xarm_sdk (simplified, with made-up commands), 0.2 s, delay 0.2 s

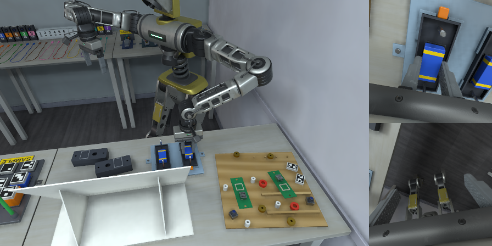R 392 -99 310, 0 0 -100, 0 -100 0, 110. L 316 364 42, 0 0 -100, 77 -64 1, 30. Base. Camera 846 843 772, -57 -53 -63, -67 74 -2
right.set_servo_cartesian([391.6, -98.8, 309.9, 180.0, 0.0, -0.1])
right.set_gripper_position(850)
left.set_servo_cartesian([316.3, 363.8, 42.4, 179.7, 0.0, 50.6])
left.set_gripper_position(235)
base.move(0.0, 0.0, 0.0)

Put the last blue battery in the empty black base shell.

right.set_servo_cartesian([391.4, -98.9, 310.0, 180.0, 0.0, 0.0])
left.set_servo_cartesian([316.6, 363.7, 35.0, 179.6, 0.0, 50.5])
left.set_gripper_position(144)
base.move(-0.1, 0.0, 0.0)
